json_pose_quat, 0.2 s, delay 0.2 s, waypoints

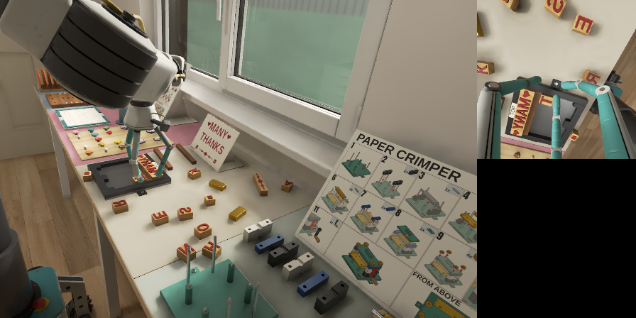R 391 -144 67, -1 3 -100, -98 18 2, 37, tips 0 -40 200, 15 9 200, -15 9 200. Base. Camera 140 -860 495, 56 70 -44, 80 -59 9
{"arm": {"position": [0.391, -0.144, 0.067], "rotation": [0.005, -0.640, 0.769, 0.017], "gripper": 0.037, "thumb": [0.000, -0.040, 0.200], "index": [0.015, 0.009, 0.200], "middle": [-0.015, 0.009, 0.200]}, "base": [0.000, 0.000, 0.000]}

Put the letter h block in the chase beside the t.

{"arm": {"position": [0.405, -0.260, 0.067], "rotation": [0.005, -0.474, 0.880, 0.008], "gripper": 0.036, "index": [0.014, 0.008, 0.199], "middle": [-0.014, 0.009, 0.200]}, "base": [0.000, 0.001, 0.000]}
